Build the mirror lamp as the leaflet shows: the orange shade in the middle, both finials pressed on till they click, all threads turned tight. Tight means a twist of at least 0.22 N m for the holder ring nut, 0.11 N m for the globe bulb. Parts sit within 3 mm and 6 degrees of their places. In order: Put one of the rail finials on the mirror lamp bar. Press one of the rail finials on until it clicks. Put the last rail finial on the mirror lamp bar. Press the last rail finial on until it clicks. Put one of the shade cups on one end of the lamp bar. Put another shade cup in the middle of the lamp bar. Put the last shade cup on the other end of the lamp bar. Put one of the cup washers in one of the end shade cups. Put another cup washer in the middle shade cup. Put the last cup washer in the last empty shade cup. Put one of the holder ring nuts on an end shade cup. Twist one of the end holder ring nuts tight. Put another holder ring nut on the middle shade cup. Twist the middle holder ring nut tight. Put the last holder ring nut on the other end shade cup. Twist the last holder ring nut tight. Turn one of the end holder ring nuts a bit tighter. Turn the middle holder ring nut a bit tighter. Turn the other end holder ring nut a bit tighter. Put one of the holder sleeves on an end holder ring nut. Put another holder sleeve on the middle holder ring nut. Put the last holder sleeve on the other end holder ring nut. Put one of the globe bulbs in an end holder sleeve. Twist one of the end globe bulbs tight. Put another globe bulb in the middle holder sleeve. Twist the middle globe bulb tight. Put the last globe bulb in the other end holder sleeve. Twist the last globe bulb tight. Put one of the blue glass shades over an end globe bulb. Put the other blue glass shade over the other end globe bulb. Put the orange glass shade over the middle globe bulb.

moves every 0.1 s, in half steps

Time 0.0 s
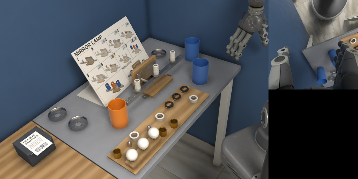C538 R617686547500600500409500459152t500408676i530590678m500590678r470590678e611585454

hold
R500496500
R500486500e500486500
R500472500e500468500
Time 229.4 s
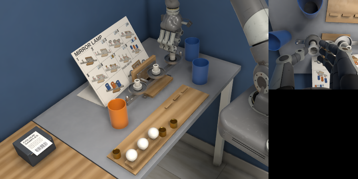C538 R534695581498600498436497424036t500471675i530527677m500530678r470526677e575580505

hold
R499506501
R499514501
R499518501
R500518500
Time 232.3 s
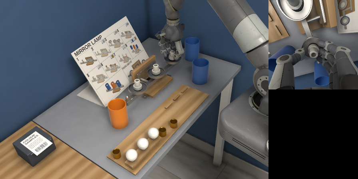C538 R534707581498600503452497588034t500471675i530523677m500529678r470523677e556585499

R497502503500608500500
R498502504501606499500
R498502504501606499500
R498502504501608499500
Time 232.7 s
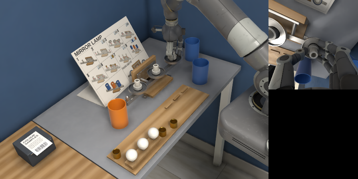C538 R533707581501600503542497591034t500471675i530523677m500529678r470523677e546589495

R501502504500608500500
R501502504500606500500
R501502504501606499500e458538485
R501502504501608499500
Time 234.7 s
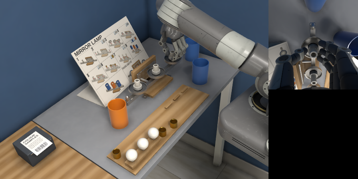C538 R533707581502600498579497439041t500468676i530526677m500532678r470526677e528607489

R500500500500396500500i500503500m500501500
R500498500500394500500
R500498500500396500500t500499500i500503500r500503500
R499498499500396500500i500503501m500499500r500503501
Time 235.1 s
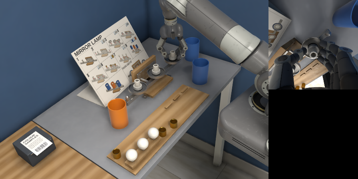C538 R533707581503600500599497516043t500467675i530529677m500533678r470529677e535599491

R500500500500396500500i500503501r500503501e528470506
R500500500500396500500
R501500499500394500500t500499501
R501498499500394500500i500501500r500501500
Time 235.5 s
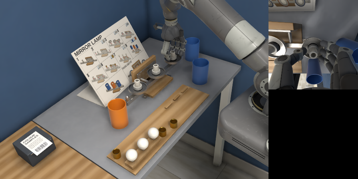C538 R533707581502600503563496577043t500466675i530531678m500533678r470531678e542591493

R501498499500396500500
R500500500500396500500i500501500
R500500500499396501500
R500500500499396501500
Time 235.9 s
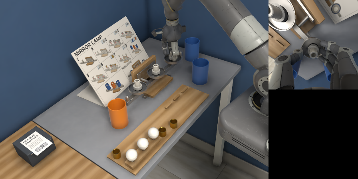C538 R533707581500600503487497599044t500465676i530532678m500533678r470532678e552586497

R501500501500396500500
R500500500500394500500
R500498500500394500500e535494519
R501498501500396500500
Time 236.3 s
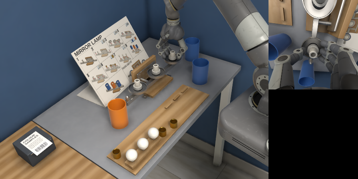C538 R533707581497600502413497549044t500465676i530532678m500533678r470532678e561584501

R500500500500396500500
R501500501500396500500
R501500501500396500500
R500502500500394500500
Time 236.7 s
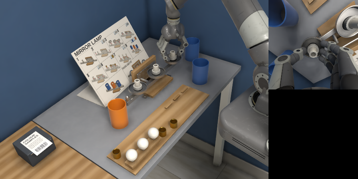C538 R533707581497600500405497470044t500465676i530532678m500533678r470532678e569583506

R499502499499394499500
R500500500499402499500
R500498500499442501500
R500500500499482501500
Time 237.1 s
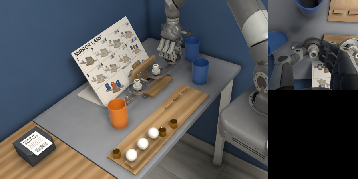C538 R533707581498600497436496423044t500465676i530532678m500533678r470532678e574585509

R500500500500498500500
R500500500
Rt500505500i500496500m500496500r500496500
R500500500500502500500t500506500m500495500r500495500
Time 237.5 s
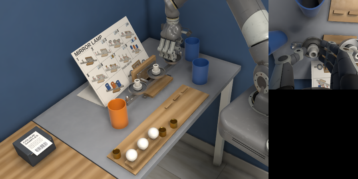C538 R533707581498600497436496423040t500467676i530530678m500531678r470530678e574585509

R500500500500504500500i500496500m500495500
R500500500500506500500t500501500i500496500m500495500r500496500
R499500499500508500500t500503499i500499500m500499500r500499500
R499500499500518500500t500507498i500499500m500497499r500499500
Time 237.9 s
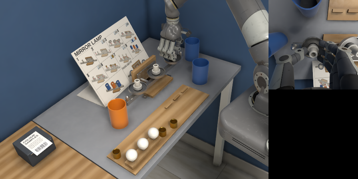C538 R533707581498600497431497427037t500469676i530527678m500529679r470526678e574585509

R500500500500534500500t500511497i500498499m500495498r500498499e486496491
R501502499500564500500r500497499
R500502497500594500500t500510497i500497499m500493498r500496499
R497502497500606500500m500492498
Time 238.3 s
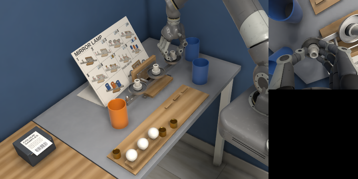C538 R534707581497600499403497475035t500471676i530524677m500530678r470523677e570584507

R497502497500606500500i500498500
R497502497500606500500
R496502498500606500500
R496502498500608500500e455504476
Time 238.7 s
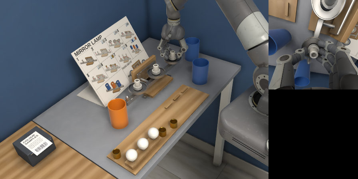C538 R534707581497600501416497554035t500472676i530523677m500530678r470522677e563583502

R497502500500608500500
R496502501500606500500
R496500501501606499500
R496500501501606499500
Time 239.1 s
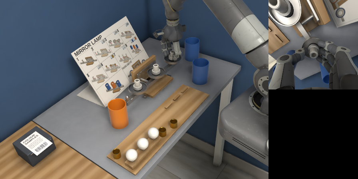C538 R533707581499600503483497598035t500472676i530523677m500530678r470522677e553585497

R499502501500606500500
R499500501500606500500
R500500503500608500500e452530482
R500502503500606500500
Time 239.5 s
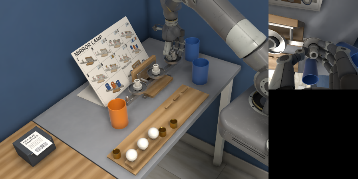C538 R533707581502600502561497579035t500472676i530523677m500530678r470522677e544590493

R500500503500606500500
R501500501500606500500
R501502501501606499500
R501500501500606500500
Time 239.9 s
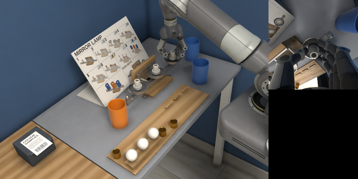C538 R533707581503600501600497509035t500472675i530523677m500530678r470522677e535598490

R501500501500606500500
R503500500499606499500
R503500500500606500500
R503502500500606500500m500491498e472546494
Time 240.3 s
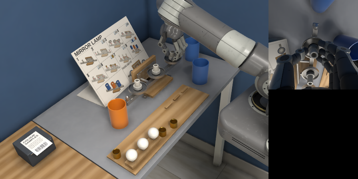C538 R533707582502600498574497433035t500472676i530523677m500530678r470522677e529606489

R503500497500598500500
R501500499500560500500
R503500497500520500500
hold
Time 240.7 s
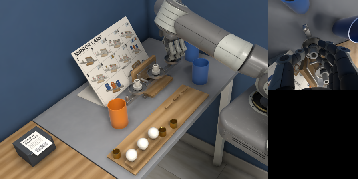C538 R533707582502600497544497410035t500472676i530523677m500529678r470522677e525612488

hold
R500498497499494501500t500507499m500493499
R500496497499488501500t500502500m500498500
R501498499500474500500t500499500i500501500m500501500r500501500
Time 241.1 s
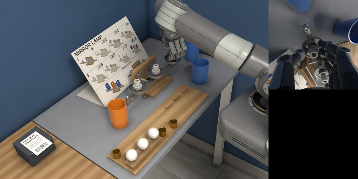C538 R533707582501600497550497413035t500471676i530523677m500530679r470522677e526611489

R501498499500456500500t500498499i500503500m500502499r500503500
R500500497500430500500t500497499i500504500m500504499r500504500
R501500499500406500500t500496500i500504500m500504500r500504500
R501500499500396500500i500503500m500501500r500503500
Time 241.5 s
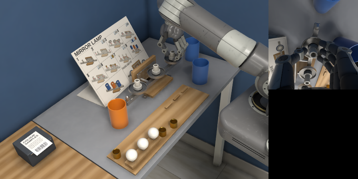C538 R533707581503600498590497456042t500468676i530527677m500533678r470526677e529605489

R500498500500394500500t500498500
R500498500500394500500i500503500r500504500
R499500499500396500500t500499500i500503501r500504501
R500500500500396500500i500503501r500504501e528470506
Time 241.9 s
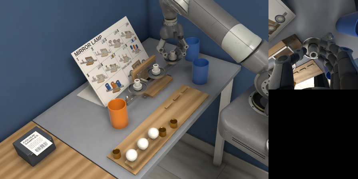C538 R533707581503600501596497526043t500466676i530530677m500533678r470530677e536597491

R500498500500396500500
R500500500500396500500i500502500
R501500499500394500500i500501500
R501500499500394500500
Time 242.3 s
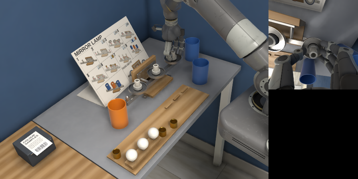C538 R533707581502600503546497589043t500466676i530532678m500533678r470532678e544590494

R500498500500396500500
R500498500500396500500
R500500500499396501500
R503500500499396501500
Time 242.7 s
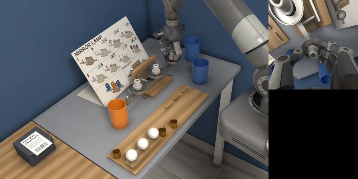C538 R533707581499600503458497591043t500466676i530532678m500533678r470532678e554585498

R503500500500396500500
R500500500500396500500e534494518
R500498500500394500500
R500500500500394500500
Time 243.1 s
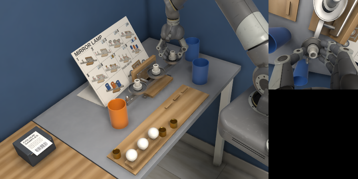C538 R533707581497600501405497531043t500466676i530532678m500533678r470532678e563583502

R501500501500396500500
R501500501500396500500
R500500500500394500500
R500500500500394500500
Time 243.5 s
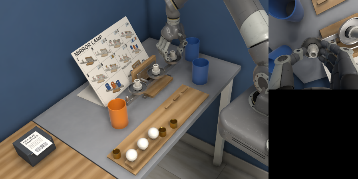C538 R533707581497600499413497451043t500466676i530532678m500533678r470532678e570584507

R500500500500404500500
R499500501500442500500
R500500500499480499500
hold
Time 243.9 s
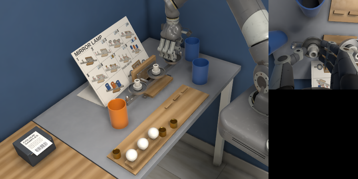C538 R533707581498600497437497423043t500466676i530532678m500533678r470532678e574585509

R500500500
Rt500504500i500496500m500496500r500496500
R500500500500504500500m500495500
Rt500504500i500496500r500495500
R499500499500504500500t500504500i500496500m500495500r500496500
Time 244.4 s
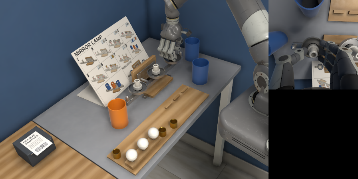C538 R533707581498600497435497424037t500469676i530528678m500529678r470528678e574585509

R499500499500508500500t500501500i500500501m500499500r500501500
R500500500501518501500t500505499i500499500m500498500r500499500e492498494
R500500500501534501500t500508497i500498499m500497499r500498499
R500500497500566500500t500509497i500497498m500496498r500496499
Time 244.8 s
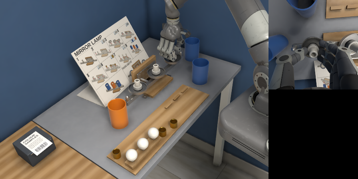C538 R533707582497600498424497435035t500470676i530527678m500529678r470526678e572584508

R500502497499594501500t500510497i500496499m500494498r500496499
R499502499500604500500
R497502497500606500500t500508498m500493499
R497502497500608500500
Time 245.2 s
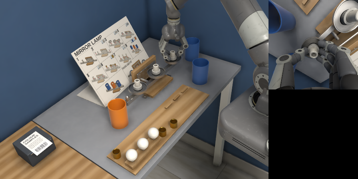C538 R534707581497600500400497506034t500472675i530523677m500529678r470523677e567583504

R496502498500606500500
R496502498500606500500m500492498r500499500e457506478
R497502500500608500500
R497502500500606500500t500508498i500499500
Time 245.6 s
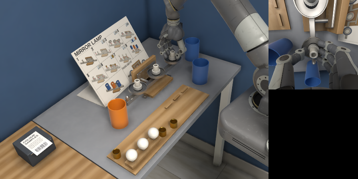C538 R534707581498600503437497577034t500472675i530523677m500529678r470522677e558584500

R497502500500606500500
R497502500500608500500
R499502501500606500500
R499502501500606500500e451524481
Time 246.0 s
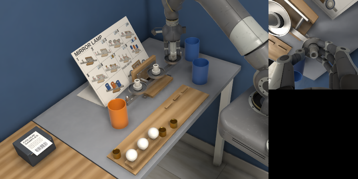C538 R533707581500600503514497599034t500472675i530522677m500529678r470522677e549587496

R499502501500608500500
R499502501501606499500
R500502503501606499500
R500502503500606500500
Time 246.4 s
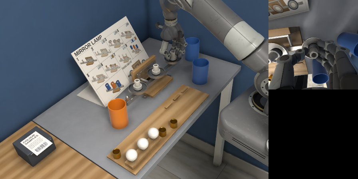C538 R533707581503600502582497557034t500472675i530522677m500529678r470522677e539594492

R501502501500606500500
R501502501500606500500
R501502501500606500500
R503502500500606500500e468544492
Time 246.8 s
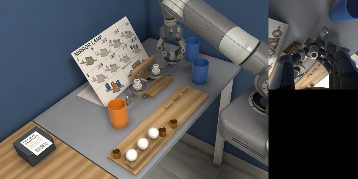C538 R533707581503600499597497478034t500472675i530522677m500529678r470522677e532601490

R503502500500606500500
R503502500499606499500m500491498r500499500
R503502500499598499500
R501502499500560500500
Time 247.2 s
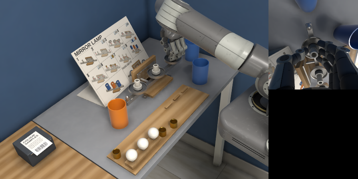C538 R533707582502600497552496415033t500472675i530522677m500529678r470521677e526611489

R503502497500520500500
hold
R501502499t500504500i500502501m500494499r500502501
Rt500502500m500496500
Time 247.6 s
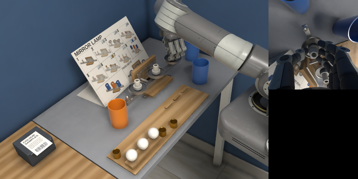C538 R533707582502600497544497410034t500471676i530523677m500529678r470522677e526612488

R501500499500496500500t500501500i500501500m500498500r500501500
R501498499500490500500t500500499i500500499m500501499r500500499
R501498499500474500500t500499499i500501499m500502499r500501499
R501500499500456500500t500497500i500503500m500504500r500503500
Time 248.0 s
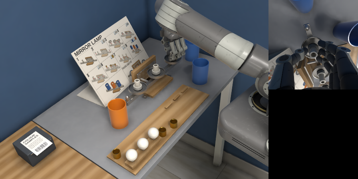C538 R533707581502600498557497418037t500470675i530523677m500530678r470522677e526610488

R500500500500430500500t500496500i500504500m500504500r500504500
R499500499500406500500m500502500
R500498500500396500500i500503500r500503500
R500498500500394500500i500504501r500505501
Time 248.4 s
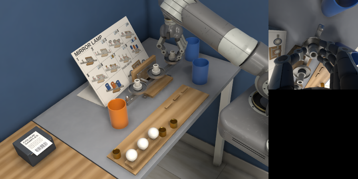C538 R533707581503600500597497476043t500466676i530527677m500533678r470527677e531603489

R500498500500394500500i500504501r500505501e525468506
R500500500500396500500i500504501r500504501
R500500500500396500500
R501498499500396500500r500502500
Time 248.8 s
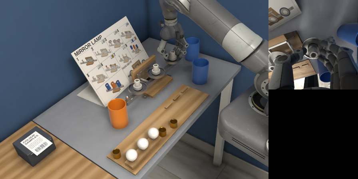C538 R533707581503600502584497554043t500466676i530531678m500533678r470531678e538595491

R501498499500396500500t500499500
R500500500500394500500r500501500
R500500500500394500500
R500500500500396500500
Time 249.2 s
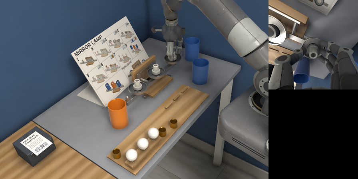C538 R533707581501600503527496596044t500466676i530532678m500533678r470532678e547588495

R501500499500396500500
R501500499500396500500
R501498501500396500500
R501500501500396500500
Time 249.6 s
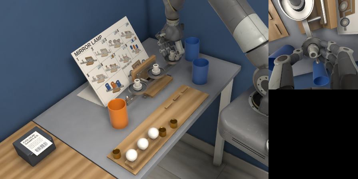C538 R533707581498600503440496580044t500465676i530532678m500533678r470532678e557584499

R500500500500394500500e534496521
R500500500499394499500
R500500500499396499500
R501500501500396500500
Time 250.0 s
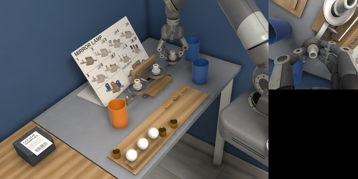C538 R533707581497600501401497511044t500465676i530532678m500533678r470532678e564584503

R500500500499396501500
R500500500499394501500
R500500500500394500500
R500498500500402500500
